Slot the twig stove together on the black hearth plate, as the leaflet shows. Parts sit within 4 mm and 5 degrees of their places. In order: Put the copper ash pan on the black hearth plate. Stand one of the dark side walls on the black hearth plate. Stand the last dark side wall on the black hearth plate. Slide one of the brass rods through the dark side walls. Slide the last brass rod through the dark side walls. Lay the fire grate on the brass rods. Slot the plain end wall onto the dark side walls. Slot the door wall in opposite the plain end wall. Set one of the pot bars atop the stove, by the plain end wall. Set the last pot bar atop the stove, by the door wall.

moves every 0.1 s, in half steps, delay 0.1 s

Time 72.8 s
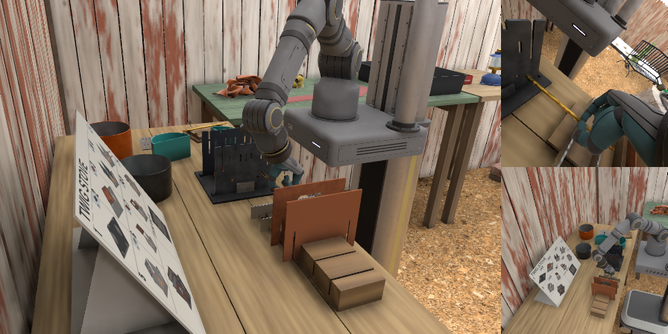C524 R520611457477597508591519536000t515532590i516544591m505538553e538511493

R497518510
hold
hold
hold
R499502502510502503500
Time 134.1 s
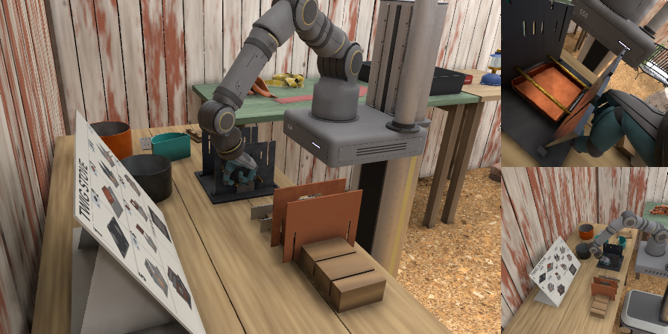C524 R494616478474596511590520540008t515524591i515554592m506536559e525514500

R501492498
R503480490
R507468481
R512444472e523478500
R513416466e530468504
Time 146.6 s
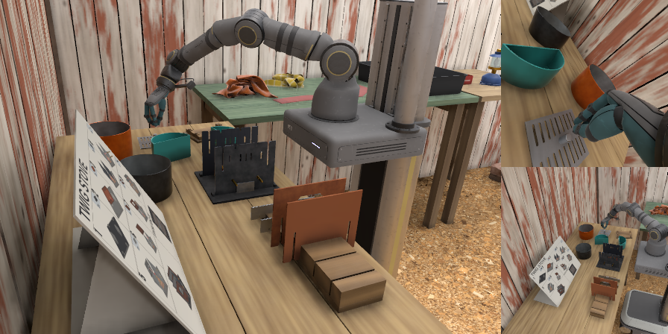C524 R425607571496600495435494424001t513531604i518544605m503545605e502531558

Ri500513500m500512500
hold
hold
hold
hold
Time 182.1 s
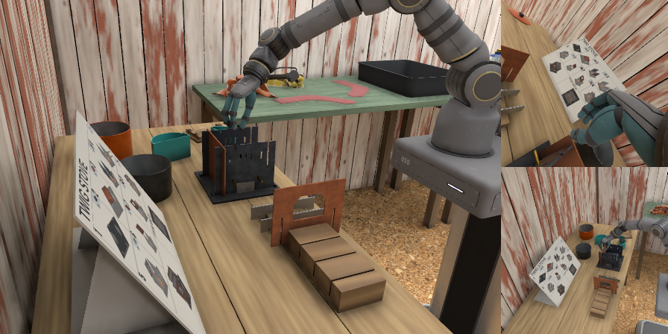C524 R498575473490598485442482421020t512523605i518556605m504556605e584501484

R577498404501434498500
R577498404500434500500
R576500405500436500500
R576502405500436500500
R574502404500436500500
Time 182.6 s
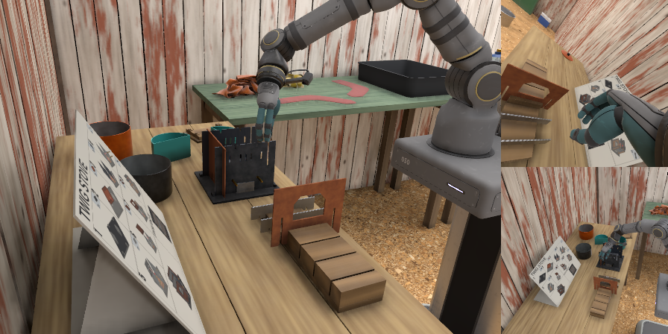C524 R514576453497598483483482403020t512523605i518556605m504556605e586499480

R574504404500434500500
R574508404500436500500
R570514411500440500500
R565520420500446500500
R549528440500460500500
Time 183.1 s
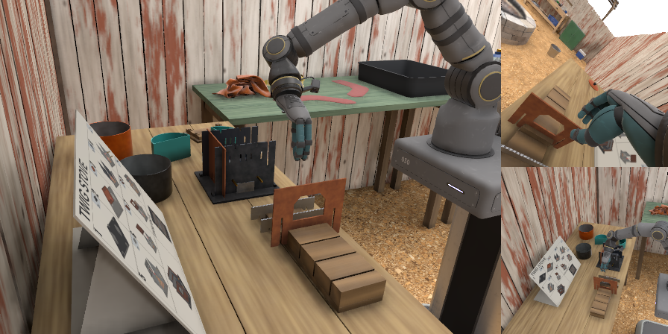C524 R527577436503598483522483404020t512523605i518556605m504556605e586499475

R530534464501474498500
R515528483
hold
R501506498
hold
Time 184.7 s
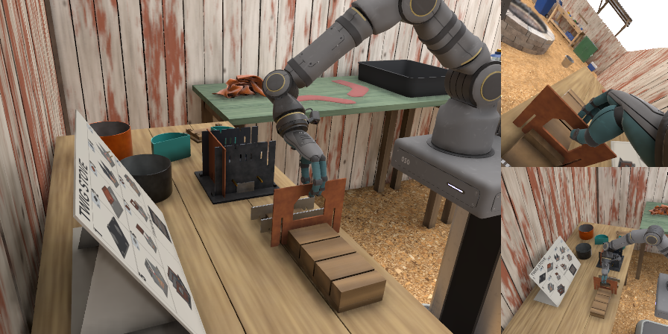C524 R532592429506598483537482409020t512523605i518556605m504556605e580506471

hold
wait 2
Rt500507500i500495500m500495500
hold
Rt500507500i500495500m500495500
Rt500506500i500495500m500495500
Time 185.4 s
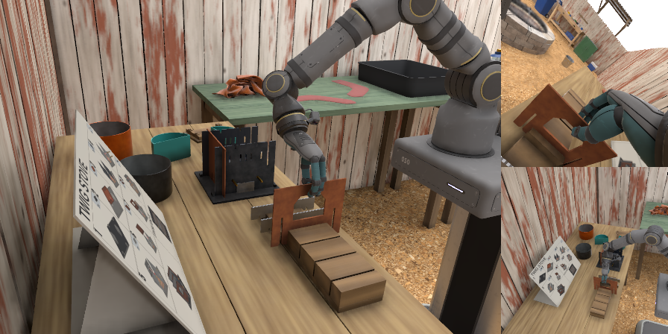C524 R532592429506598483537482409010t512529605i518552605m504551605e580506471

Rt500506500i500495500m500495500
Rt500506500i500495500m500495500
Rt500501499i500494500m500494500
Ri500494500m500495500
Rt502516494i499493496m500496497
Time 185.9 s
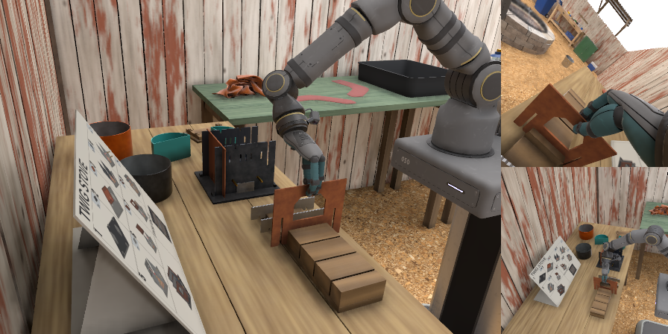C524 R532592430506598483537482409001t512532605i518546606m504545606e580506471

Rt503529487i499486492m500494495
R500496500t505538479i498482488m500491493
R500488500t505535480i499481489
R501474498m502489494
R501456498
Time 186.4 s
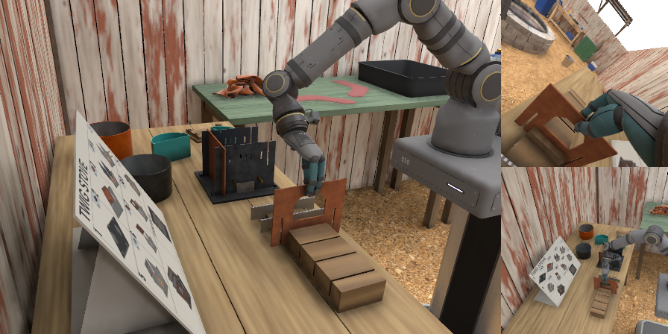C524 R532592430506598483537482409000t512535604i518545605m502545605e580506471

R500436500
R500414500
R499392502
R501378503
R501378503t505533481m496487493
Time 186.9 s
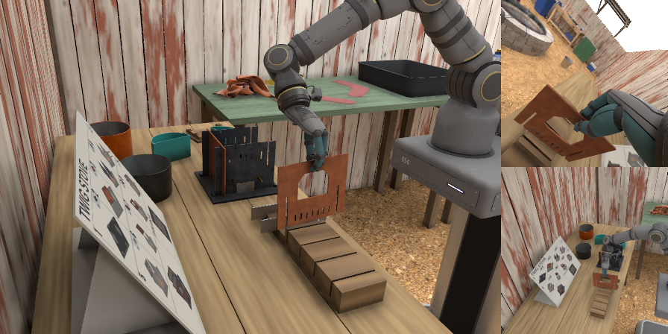C524 R532575429506598483537482409000t513536604i518544605m508546605e586499472

R499390502
R500414500
R500438500
R499462502
hold
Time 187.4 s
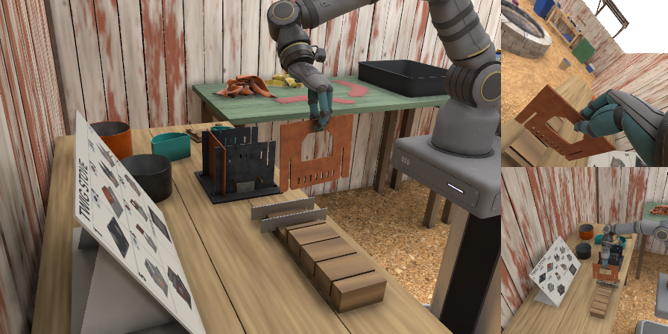C524 R532558429506598483537482409000t513536605i518544605m508546605e591496474

hold
Rt506533481m497486492
hold
hold
R498480511500506500500m501489493
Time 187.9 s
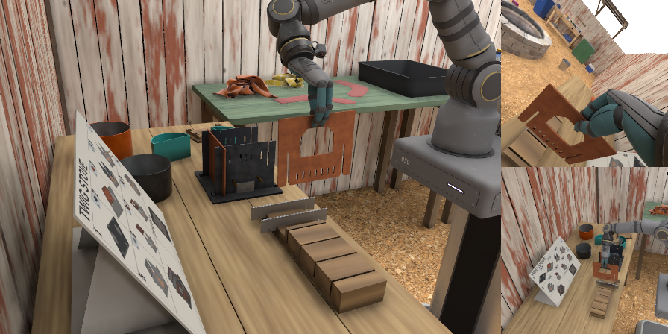C524 R532557430506598483537482409000t513535605i518545605m502544605e591496474

R494464522500514500500m502491495
R488460544500526500500
R483468562498536499500
R478478573500544500500
R478486577500546500500
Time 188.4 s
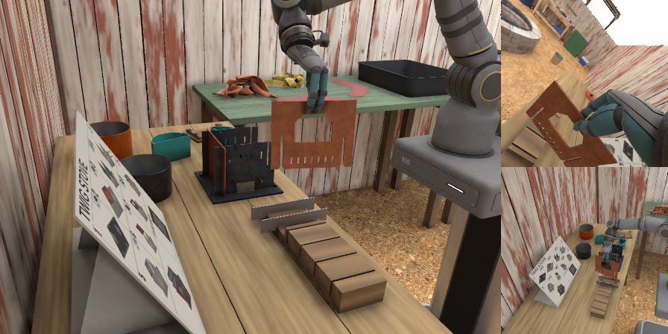C524 R530552438503598482519482404000t514536605i518545605m501544604e596492477

R478490577500548500500t503533480i498479488
R478492577500548500500
R478492577500548500500
R478494577499548502500
R478496577499548502500
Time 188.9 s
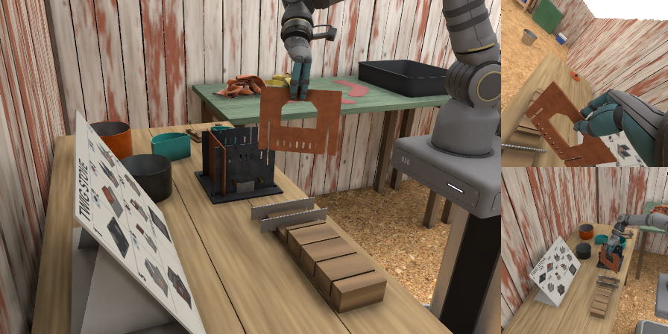C524 R525551454497598482486482403000t514536605i518545605m501544604e602488481

R478496577500548500500
R477496575502548501500
R479496576502548501500
R477496575502548501500t502533481
R478498577500548500500m503490494
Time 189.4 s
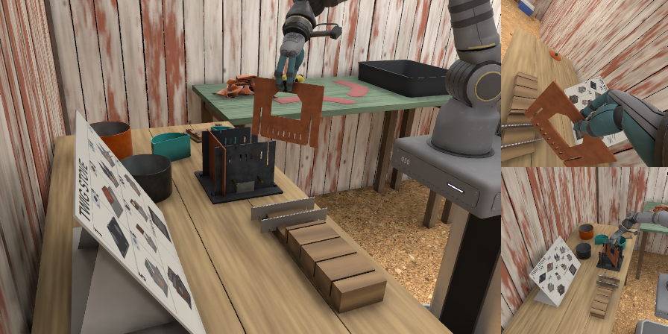C524 R520550469490598485454482413000t513536605i518545605m501544605e607486484

R476498576500546500500
R476500576500548500500
R477500575502548501500
R477500575502548501500
R479500576502548501500
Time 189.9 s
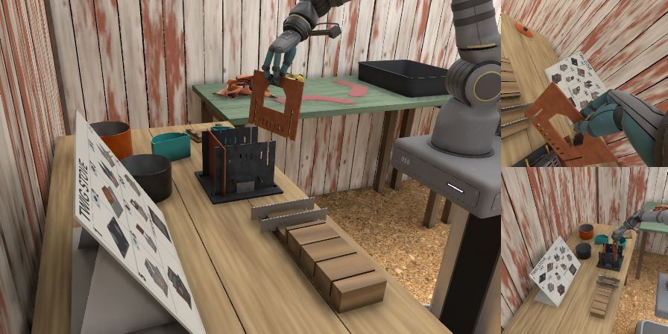C524 R515551485486598489428482433000t513535605i518545605m501544604e609486485

R477502575500548500500
R477506575500548500500
R477508575500546500500
R478514570502544501500
R482522563502540501500
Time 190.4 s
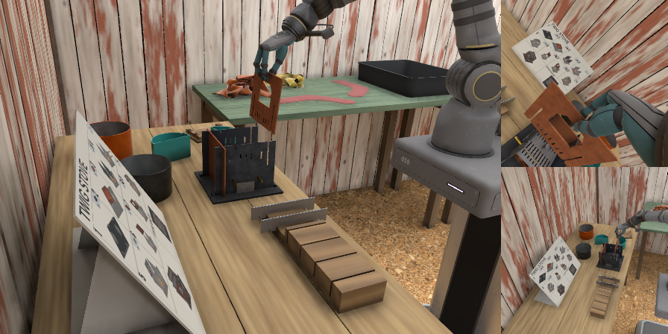C524 R511553500483598494410482460000t513535605i518545605m501544604e609486486

R487532546502530501500t501533481m503489494
R491536527502518501500
R495526513
R497514505m500490494
hold
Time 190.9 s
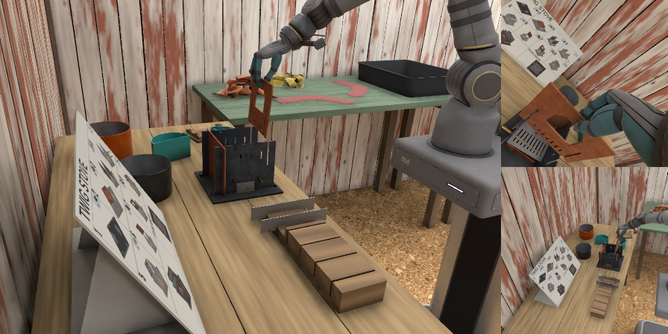C524 R509559506482598497406482472000t513535605i518545605m505545605e606487487

hold
hold
Ri498480489m500487492
R501500498
R505502496497500501500
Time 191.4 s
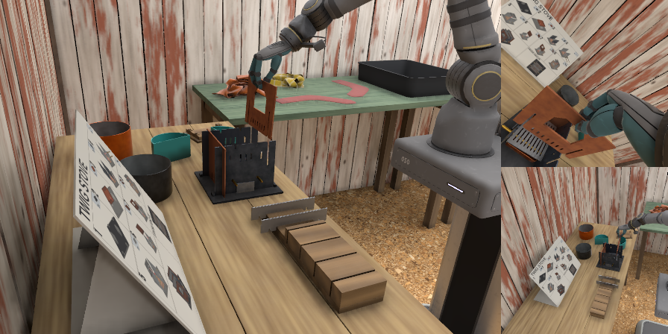C524 R509559506482598498406482472000t511536604i517544604m502546605e606487487

R505508496
R505516496
R501530498500500500500
R500544500
R500560500e470512499
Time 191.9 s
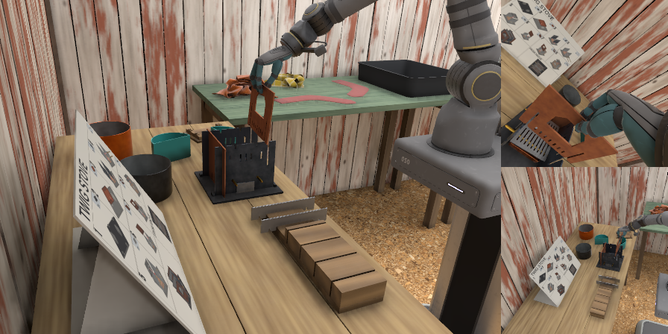C524 R509564506482598497406482473000t511536604i517545605m501546605e605487487

R500574500
R500574500t504532481m503486492
R500564500
R500546500
R497532498m501487493
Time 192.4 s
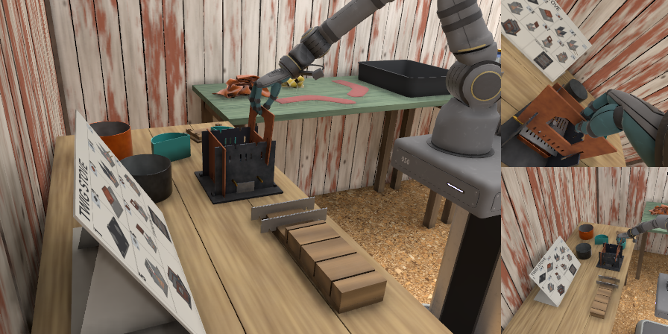C524 R509578506482598497406482473000t511536604i517545605m504546605e598491488

R495522497
R493520496
R493522496
R495526497
R498534499
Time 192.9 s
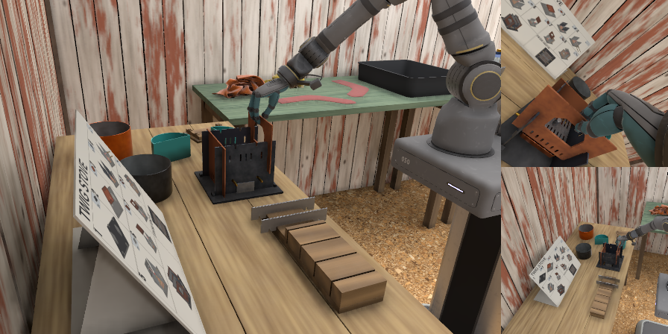C524 R508583505482598497405482473000t511536604i517545605m506546605e594493488

R500540500
R502544501t505532481m498488493
R502542501
R500536500
R500528500
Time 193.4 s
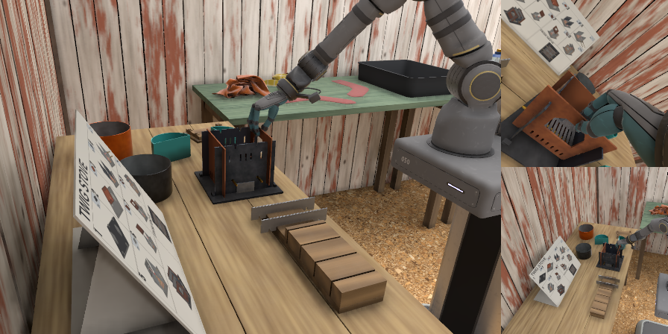C524 R508591505482598497406482473000t511536604i517545605m506546605e591495489

R500520500
hold
hold
Rt506532482m498486493
hold
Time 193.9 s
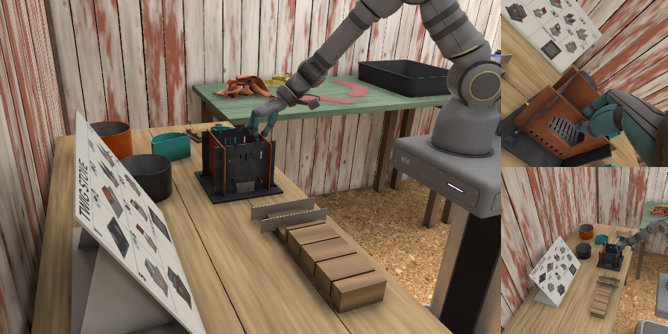C524 R508594505482598497406482473000t511536604i517545605m506546605e588497490

hold
R500502500t502517493i500489495m497492496
Rt499500500i500501500m499500500
Rt500499500m500501500
Rt500499500i499502500m501502500
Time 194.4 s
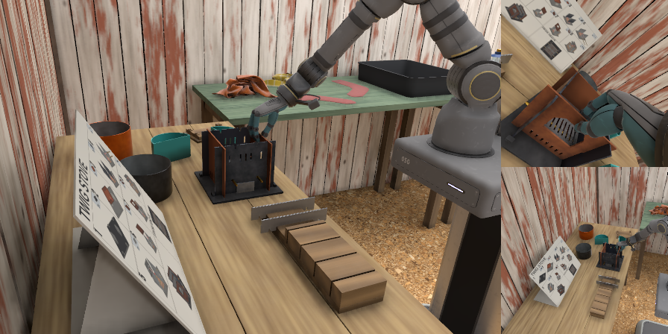C524 R508594505482598497406482473000t511534605i518546605m507547606e588497490

Rt500499499i499502499m500502499
Rt500498500i499503500m500503500
Rt501490499i500508500m499507500
Ri500506501m499505500
Rt501493500m498503500
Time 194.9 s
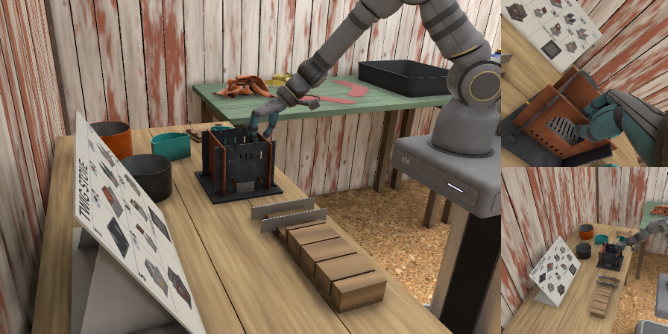C524 R508595505482598497406482473014t512527604i517553605m506554605e588497490

Rt501498500
R500496500i501500500m498500500
R500492500
R500482500
R498468499
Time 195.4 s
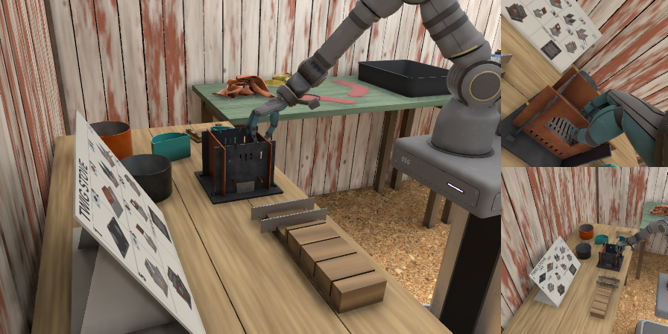C524 R509593505482598497406482473016t513525604i518554605m504554605e589497490

R498456499
R498448499
R500450500
R500458500
R500472500
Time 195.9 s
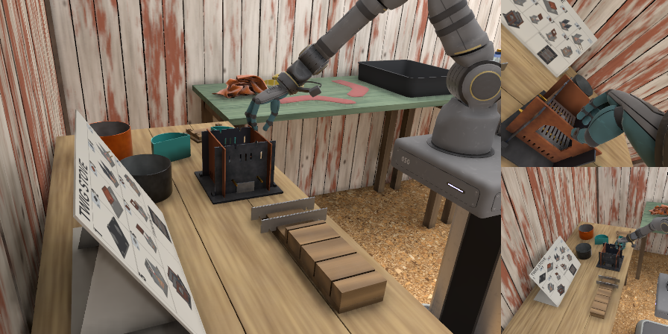C524 R508584505482598497406482473016t513525604i518554605m504554605e594493489

hold
hold
hold
hold
R510486487500490500500t500499500i500501500m500501500
R522476474500476500500
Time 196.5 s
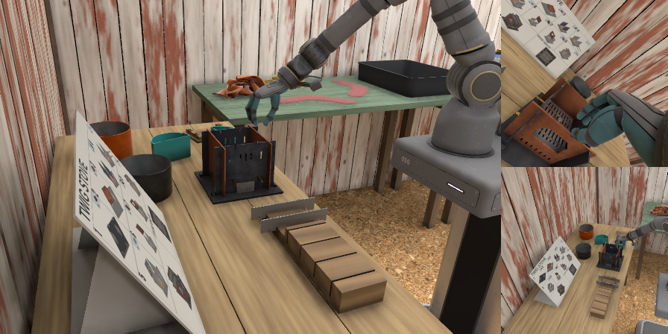C524 R509582505482598497406482472016t513525604i518554605m504554605e595492488

R539480453500458500500
R549494436500444500500
R553510425498434499500
R552518419499430497500
R547522416499428497500
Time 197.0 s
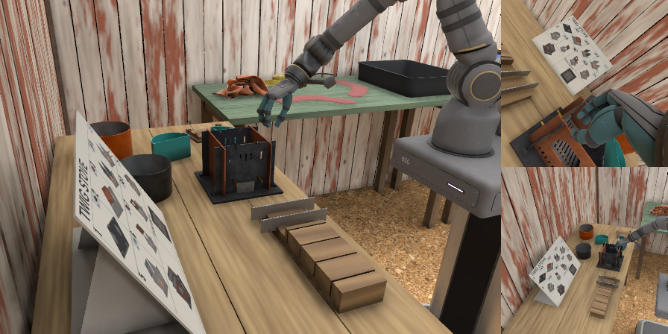C524 R518581492485598490423482439018t512524604i518554605m504555605e598491488

R542524411499428497500
R536524410498428499500
R532526410498430499500
R526526408498430499500
R520528405499430497500
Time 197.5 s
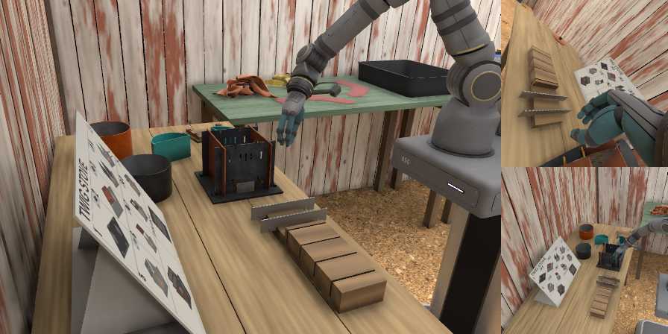C524 R525586476491598485457482411018t512524604i518554605m504555605e594493487

R516530405501428498500
R511532402501428498500
R505536401500430500500
R500540401498430499500
R495550405498436499500
